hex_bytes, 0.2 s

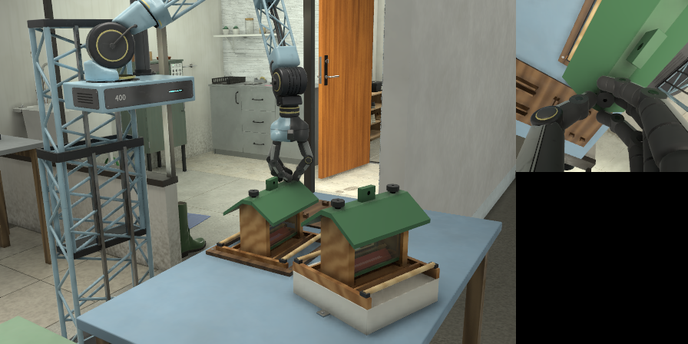R 86 408 1539, -1 100 0, -100 -1 8, 26, tips 0 -20 176, 30 1 172, 0 30 180, -30 2 172. Base. Camera 609, -1 25 97, 100 3 0

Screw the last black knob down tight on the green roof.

8038207FF800800800CE98007C27FE80084D80C8008287F880084F80D800800800
